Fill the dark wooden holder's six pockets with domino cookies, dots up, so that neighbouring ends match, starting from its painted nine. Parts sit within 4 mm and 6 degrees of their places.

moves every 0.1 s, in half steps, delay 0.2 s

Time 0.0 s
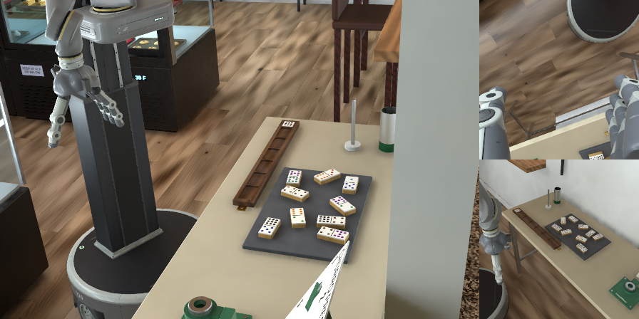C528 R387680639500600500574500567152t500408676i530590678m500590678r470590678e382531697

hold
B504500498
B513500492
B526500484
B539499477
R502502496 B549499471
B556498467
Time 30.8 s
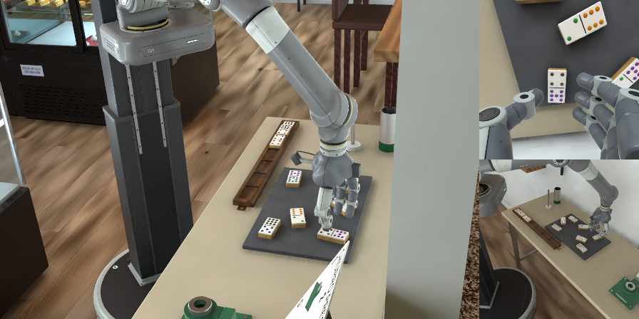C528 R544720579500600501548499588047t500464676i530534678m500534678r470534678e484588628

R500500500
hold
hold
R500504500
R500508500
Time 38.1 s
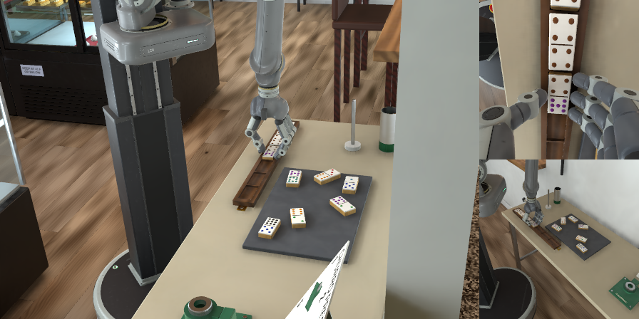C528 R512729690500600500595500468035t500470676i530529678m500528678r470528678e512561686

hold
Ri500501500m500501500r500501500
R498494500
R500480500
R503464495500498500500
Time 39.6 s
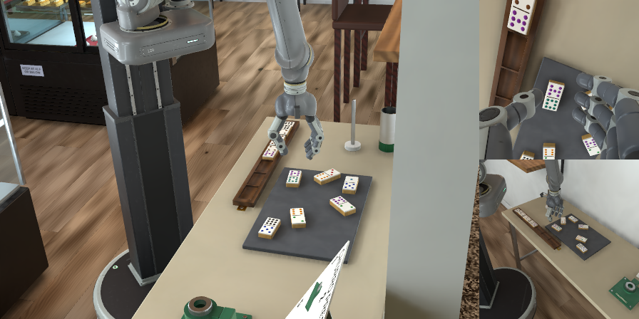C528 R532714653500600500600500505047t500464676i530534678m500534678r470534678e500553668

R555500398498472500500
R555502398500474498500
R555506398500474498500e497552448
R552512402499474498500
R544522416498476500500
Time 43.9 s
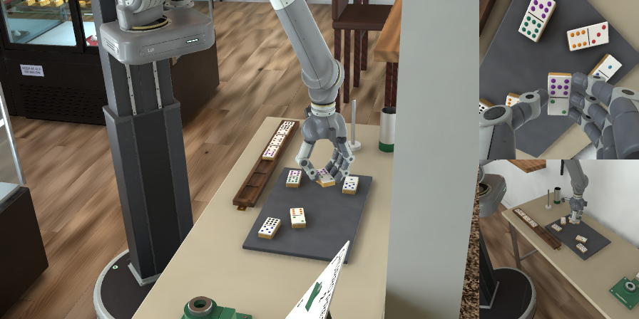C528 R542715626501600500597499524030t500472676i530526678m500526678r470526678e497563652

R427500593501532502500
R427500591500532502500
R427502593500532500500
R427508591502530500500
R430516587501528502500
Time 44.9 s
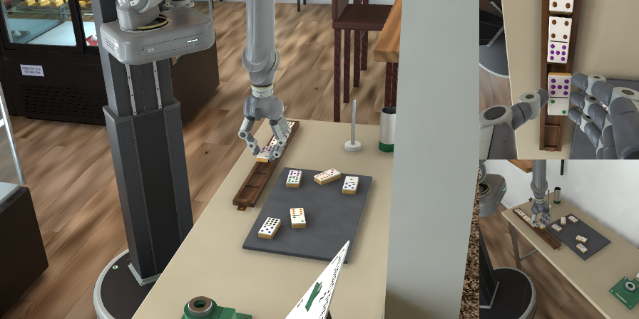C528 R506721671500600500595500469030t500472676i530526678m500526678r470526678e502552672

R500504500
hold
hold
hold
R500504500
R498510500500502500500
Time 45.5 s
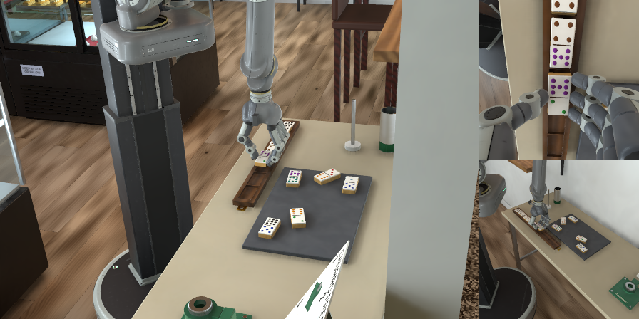C528 R505725672500600501595500468030t500472676i530526678m500526678r470526678e504557670

R498512500
R500512500
R500510500
R500510500
R500510500
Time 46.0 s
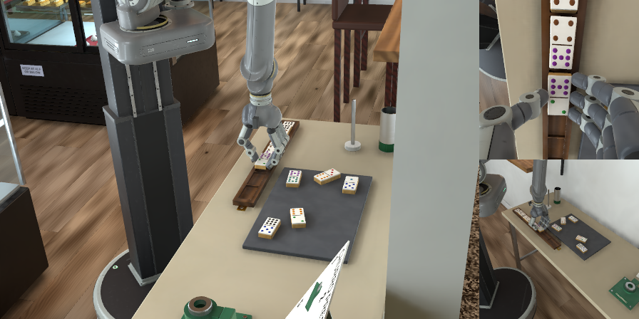C528 R505727672500600501595500467030t500472676i530526678m500526678r470526678e505559669

R500510500
hold
R500500500
hold
R498500500
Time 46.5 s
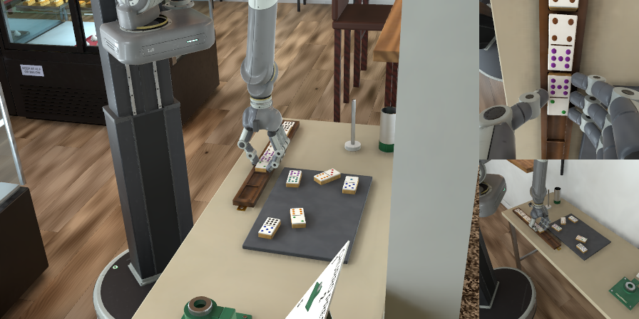C528 R506729672500600500595500467030t500472676i530526678m500526678r470526678e506561669

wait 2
R500500502
Rt500507498i500496499m500497499r500496499
Rt500502500i500499500m500499500r500499500
Rt500499500i500501500m500501500r500501500
Rt500498500i500502500m500502500r500502500
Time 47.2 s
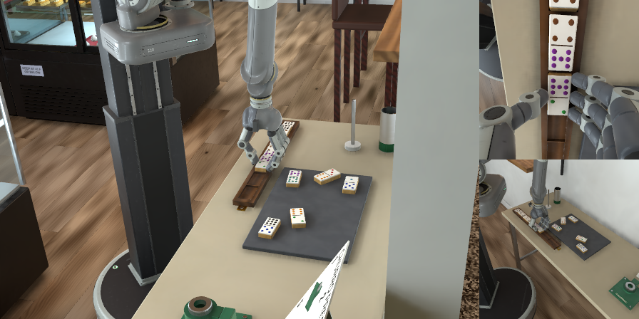C528 R505729672500600500595500467031t500472676i530526678m500526678r470526678e506561669

Rt500497500i500503500m500504500r500504500
Rt500496500i500504500m500505500r500505500
Rt500494500i500507500m500506500r500508500
Ri500505500r500508500
hold
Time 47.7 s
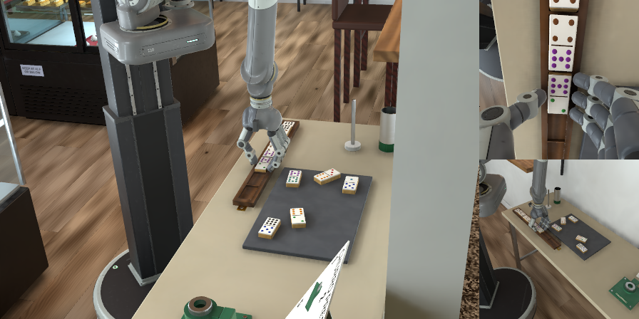C528 R505729672500600500595500467040t500468676i530530678m500531678r470530678e506561669

Rr500501500
R500496500r500498500
R498482500
R499466496498504500500
R505450479498528500500
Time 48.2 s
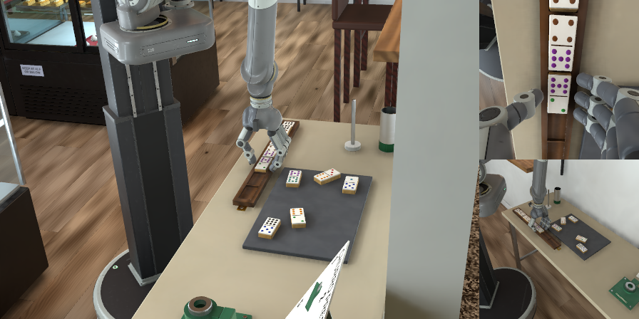C528 R505727672500600501595500467047t500464676i530534678m500534678r470535678e505559669

R510446459500556500500
R514454437502578500500
R520468421502590500500
R524482413500594500500
R523490409500596500500
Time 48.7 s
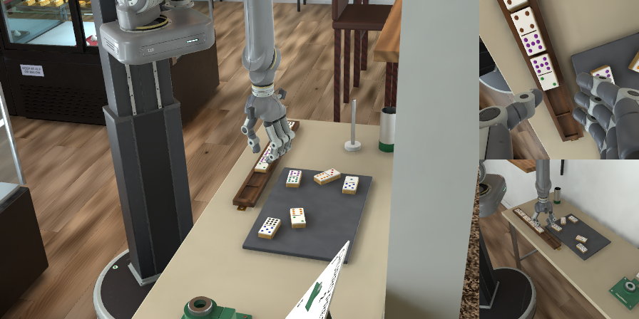C528 R508715659500600500563500422047t500464676i530534678m500534678r470534678e496548668

R523496409500596500500
R523498409500596500500
R523500409500596500500
R523500409498594500500
R521502408498594501500
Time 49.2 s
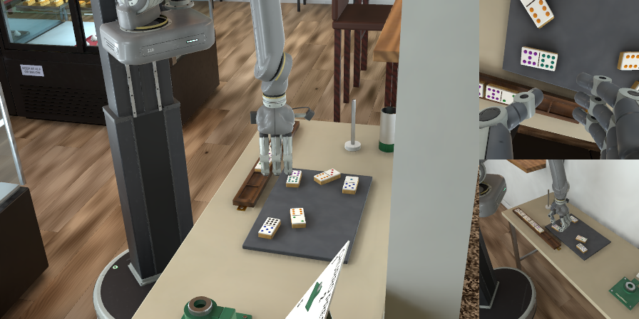C528 R514714636500600501484501401047t500464676i530534678m500534678r470534678e498551667

R521502408498596501500
R523506409498596500500
R523510411498594500500
R518518420498586500500
R516526436498574500500
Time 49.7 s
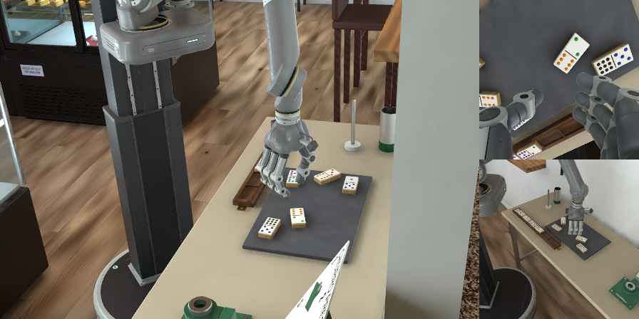C528 R521715609499600501408500462047t500464676i530534678m500534678r470534678e510569669

R510534461498548500500
R504534483499522498500
R500520494499508498500
R499506498
hold
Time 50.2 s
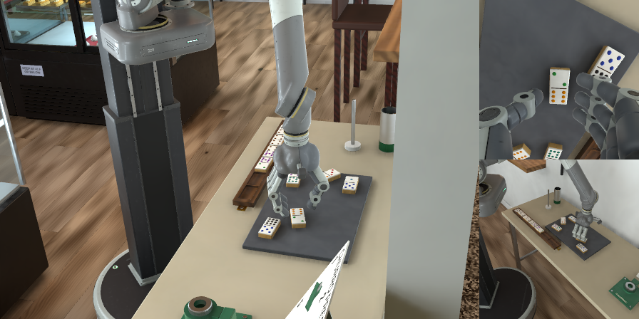C528 R524723599500600501400500500047t500464676i530534678m500534678r470534678e513582666

hold
Rt500502500i500499500
R500504500m500498500r500498500
R500508502
R498512501r500499500
R498510500
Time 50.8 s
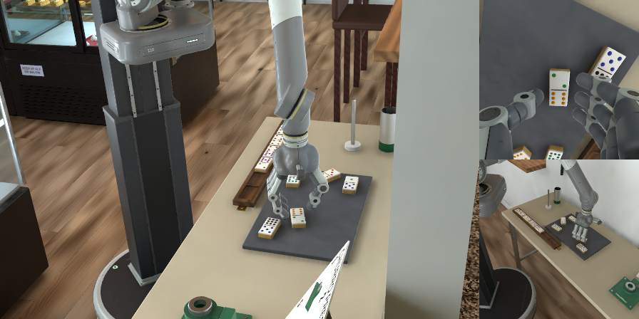C528 R524723599500600500400500501045t500465676i530533678m500533678r470533678e513583666

R498510500
R500510500
R500510500
R500510500
R498512500
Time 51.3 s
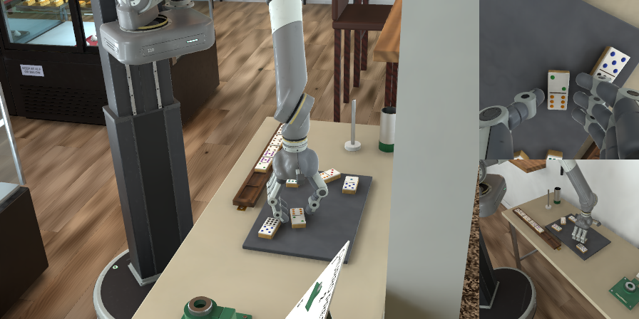C528 R524726599500600500400500500044t500465676i530533678m500532678r470533678e513585665

R500510500t500505500i500495500m500496500r500496500
R500508500t500506500i500494500m500495500r500495500
Rt500506500i500494500m500495500r500495500
R500502500t500506500i500494500m500495500r500495500
Rm500495500r500495500
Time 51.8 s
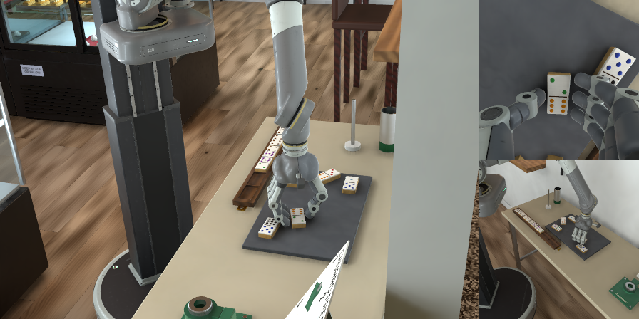C528 R523729599500600500400500501036t500469676i530529678m500529678r470529678e514587664

R500502500t500504498i500498499m500499499r500499499
Rt500507497i500497498m500498499r500498499
Rt500510496i500496498m500496498r500496498
hold
R500496500i500495499m500495499r500495499
R500482500
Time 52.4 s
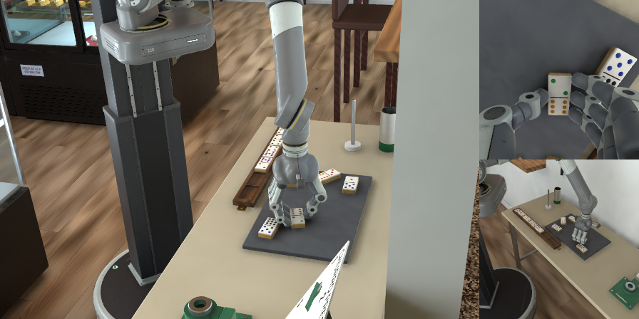C528 R524729599500600500400500501030t500473676i530526678m500526678r470527678e514587664

R499464504500496500500
R492452515500472500500
R486450530500446500500
R478458546500424502500
R473468559500410502500e472428505
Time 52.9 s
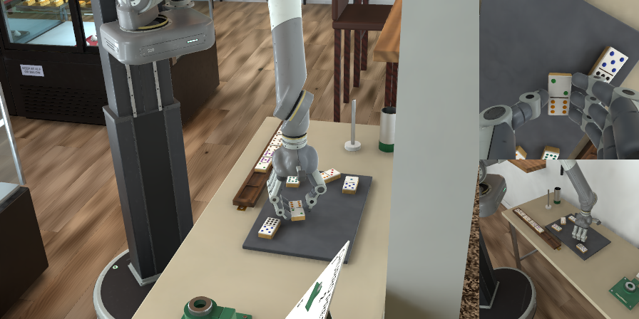C528 R522721601501600500401500486030t500473675i530526678m500526678r470527678e511576666

R471478567502404500500e468434498
R468486568502404500500e462440488
R468494570502404500500
R468498570501404502500
R470498571500404502500
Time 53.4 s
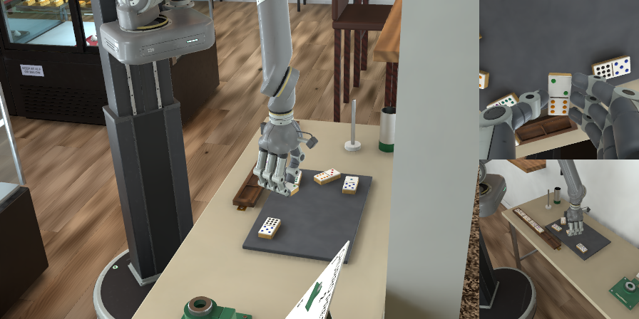C528 R516715616500600500440500420030t500473675i530526678m500526678r470527678e504560665

R470500571502404500500
R468502570502404500500
R468504568502404500500
R470510569502406500500
R471516567502408500500
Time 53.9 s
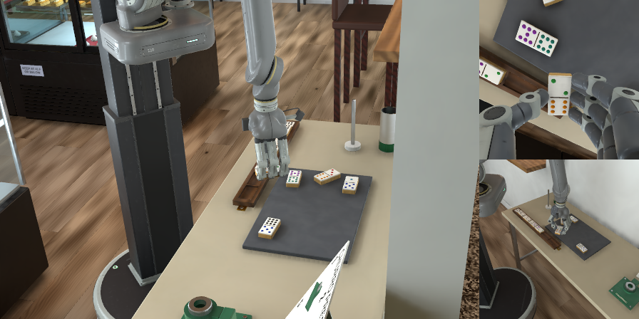C528 R506715638500600499537499407030t500473675i530526678m500526678r470527678e492550659

R475522558502414500500
R480528546502426500500
R487534528502454500500
R495534511500478500500
R498520501
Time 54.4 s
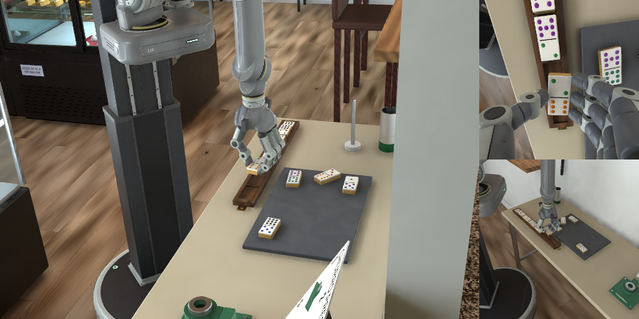C528 R499721653500600500592500461030t500473675i530526678m500526678r470527678e494554656

R498506501
hold
R500500500500500500500
hold
R500504500
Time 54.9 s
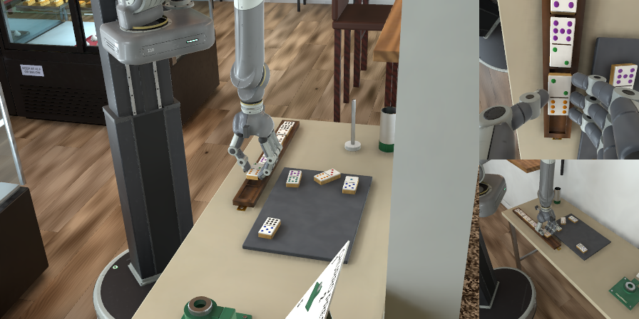C528 R499724654500600500594500467030t500473675i530526678m500526678r470527678e495557655

R500508502
R500510502
R500512500
R500512500
R500510500
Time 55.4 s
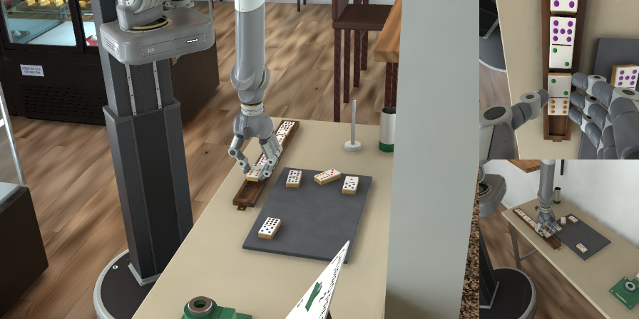C528 R499726654500600500594500467030t500473675i530526678m500526678r470527678e496558655

R500510500
R500508500
hold
hold
Rt500508498
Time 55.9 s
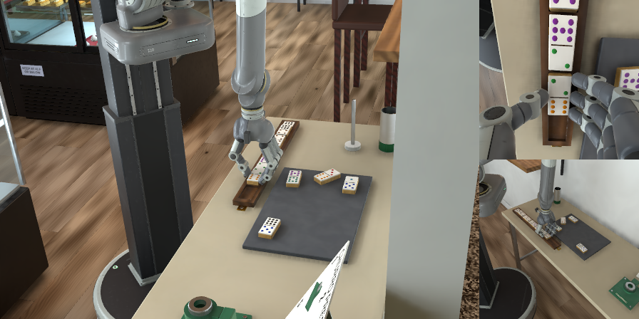C528 R499729654500600500594500467030t500473675i530526678m500526678r470527678e497561654

Rt500504499i500497499m500498499r500498499
Rt500499500i500501500m500501500r500501500
Rt500498500i500502500m500502500r500502500
Rt500497500i500503500m500503500r500503500
Rt500497500i500503500m500503500r500503500
hold
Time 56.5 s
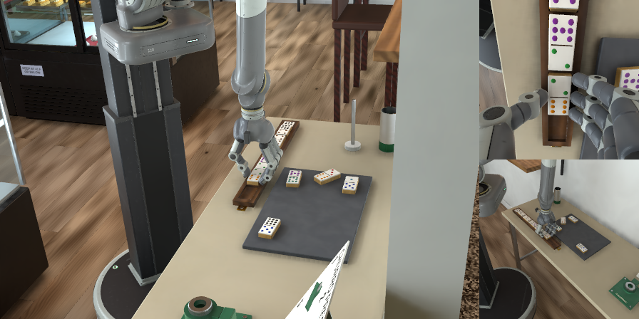C528 R499729654500600500594500467033t500471676i530528678m500528678r470528678e497561654

Rt500498500
Ri500501500
R500490500t500499500
R500476500t500499500
R511458499500506500500
R530444495500514500500
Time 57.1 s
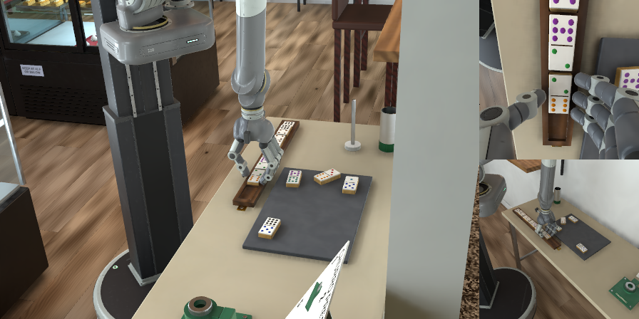C528 R499728654500600500594500467040t500468676i530531678m500531678r470531678e496559655

R557444494500524500500
R585458491500534500500
R606474488500540500500
R613488488500542500500
R613500488500540500500
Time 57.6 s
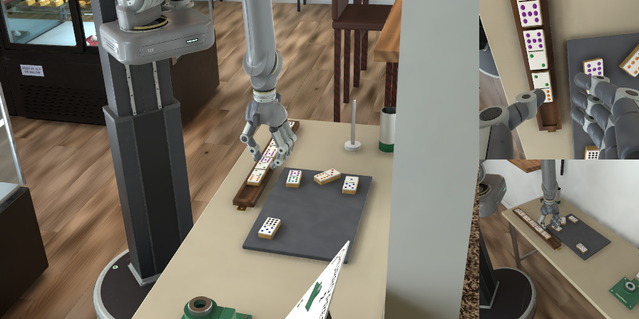C528 R511716653500600500587500450040t500467676i530531678m500531678r470531678e495549664

R611506487500540500500
R600516486500538500500
R585526491498532500500
R555534493498522500500
R526534496499510498500
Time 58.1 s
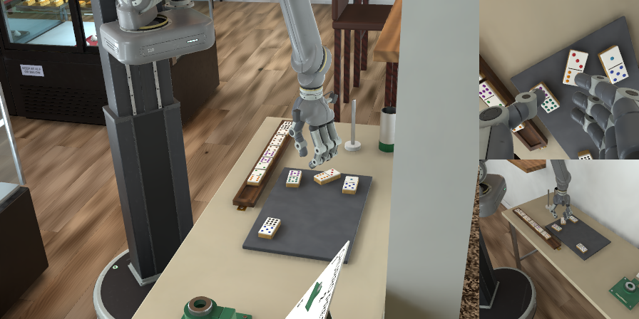C528 R543717649499600501559501419040t500467676i530531678m500531678r470531678e510562680

R505524497500504498500
R498510500
hold
hold
hold
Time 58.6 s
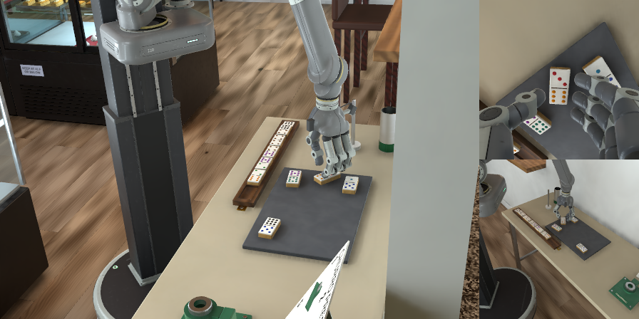C528 R549723648499600501552501415040t500467676i530531678m500531678r470531678e513567680

R499502498
R500506498
R500510498
R500512498
R499512498
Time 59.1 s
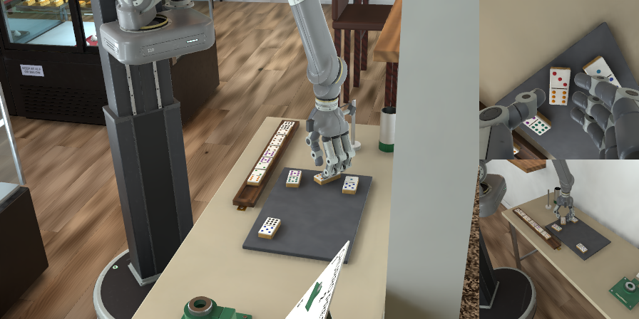C528 R549723648500600500552501415040t500467676i530531678m500531678r470531678e513568680

R498510500
R498510500
R500510500
R500512500
R500510500
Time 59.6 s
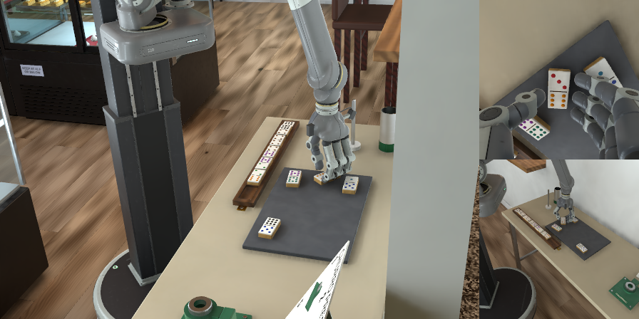C528 R549726648500600500552500415040t500467676i530531678m500531678r470531678e514570679

R500508500
Rt500501500i500499500m500499500r500499500
R500504502t500505500i500495500m500495500r500495500
hold
R500502500t500505500i500495500m500495500r500495500
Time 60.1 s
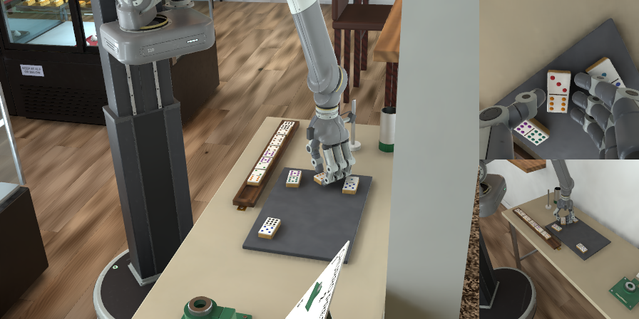C528 R549729648500600500552500415039t500467676i530530678m500530678r470530678e515572678

Rt500501500i500499500m500501500r500501500
Rt500504499i500499500m500499500r500499500
Rt500508498i500497499m500497499r500497499
Rt500510497i500495499m500495499r500495499
R498488500i500495498
R498472500t500509497i500494498m500494498r500494498
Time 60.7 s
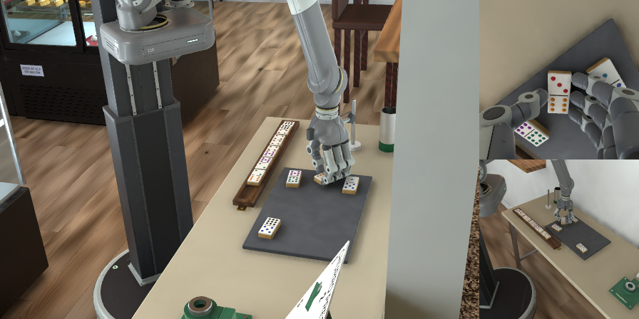C528 R549729648500600500552500415031t500472676i530526678m500527678r470527678e515572678

R488456497500518500500
R472448495500546500500m500495499
R453452490500570500500r500495499
R433462487500586500500e486460523
R422476484500596500500e487470517
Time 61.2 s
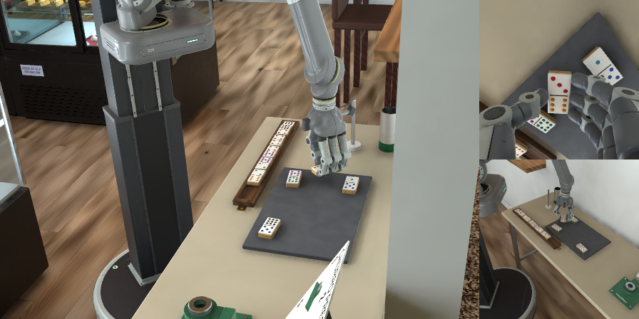C528 R545719647500600500531500405030t500472676i530526678m500526678r470526678e511562681

R420486484500598502500e488478505
R420492484501596502500e490484498
R418496481500596500500e491488494
R418500483500596500500e492492490
R418504483500596502500e492496482
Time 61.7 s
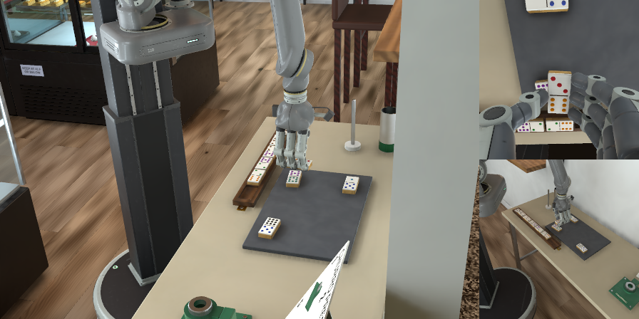C528 R523714643500600500444500417030t500472676i530526678m500526678r470526678e507556682

R418508483500596502500e494502476
R420512484500596500500e496508474
R425520485500590500500
R437528488500580502500
R459534492500558502500
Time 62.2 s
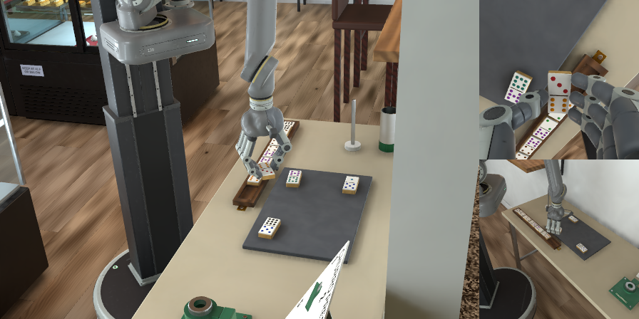C528 R501716638500600500400500496030t500472676i530526678m500526678r470526678e506557675

R480536497500530500500
R494526500500512500500
R498510500
hold
hold
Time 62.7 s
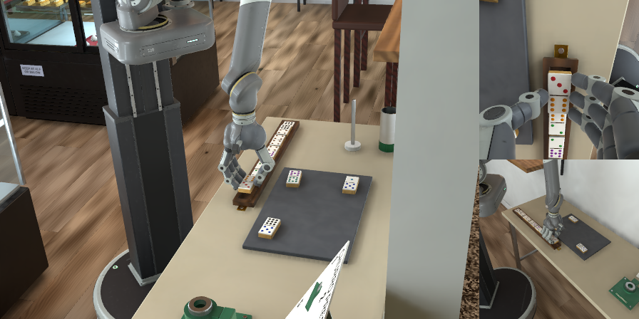C528 R493724637500600500406500534030t500472676i530526678m500526678r470526678e508563670

hold
R500504500
R500510500
R500512500
R500510500
R500510502
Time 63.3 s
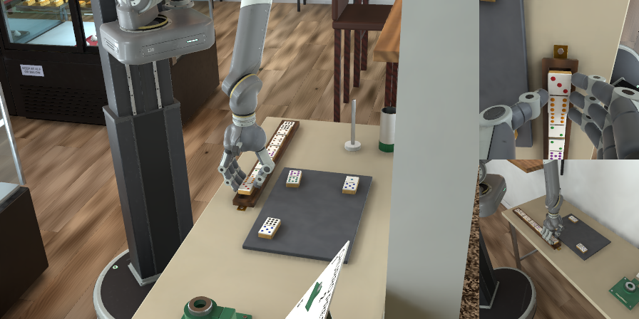C528 R493726637500600500406500533030t500472676i530526678m500526678r470526678e508564670

R500512502
R500512500
R500508500
R500504500
hold
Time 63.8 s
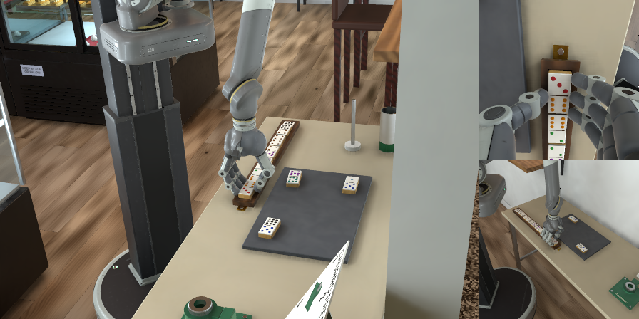C528 R493729637500600500406500533030t500472676i530526678m500526678r470526678e509568669

hold
Rt500506498i500497499m500497499r500497499
Rt500501500i500499500m500499500r500499500
Rt500499500i500501500m500501500r500501500
Rt500498500i500503500m500503500r500503500
Rt500497500i500504500m500504500r500504500
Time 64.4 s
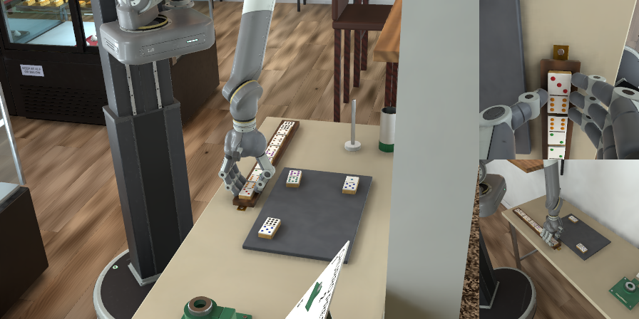C528 R493729637500600500406500533031t500471676i530526678m500526678r470526678e509568669

Rt500495500i500506500m500506500r500506500
Rt500495500i500507500m500508500r500508500
Ri500507500m500507500r500507500
Ri500504500m500505500
Ri500501500m500501500r500501500
